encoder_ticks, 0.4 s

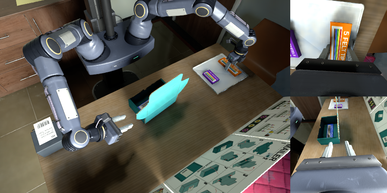R joints 22 53 8 58 26 87 62, 574 -213 168, -10 83 -54, 99 12 0, 40. L joints 18 59 -43 56 24 61 -49, 515 552 17, -1 0 -100, 0 100 0, 53. Torso joints 491. Base. Camera 865 -319 847, -44 30 -85, 53 85 2
2301,2652,2143,2705,2349,3043,2758,40,2256,2719,1558,2687,2316,2741,1489,53,491,0,0,2048

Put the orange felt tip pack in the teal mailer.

2301,2651,2143,2705,2349,3043,2758,40,2240,2683,1550,2693,2302,2769,1494,45,491,0,0,2048
